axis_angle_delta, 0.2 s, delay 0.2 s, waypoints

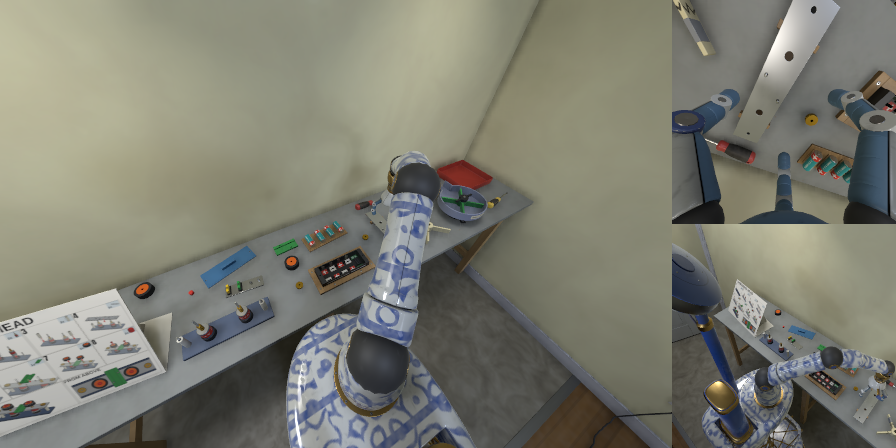R 485 -400 117, 0 1 -100, 0 100 1, 109, tips 0 -63 147, 54 31 147, -54 31 147. Base. Camera 10 112 803, 59 -32 -74, -48 -88 0

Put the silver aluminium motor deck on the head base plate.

position: 0.2 -0.8 -1.5; rotation: -0.49 -0.62 0.61 0.8; gripper: 11.0; thumb: 0.0 0.0 0.0; index: 0.0 0.0 0.0; middle: 0.0 0.0 0.0
base: 0.0 0.0 0.0
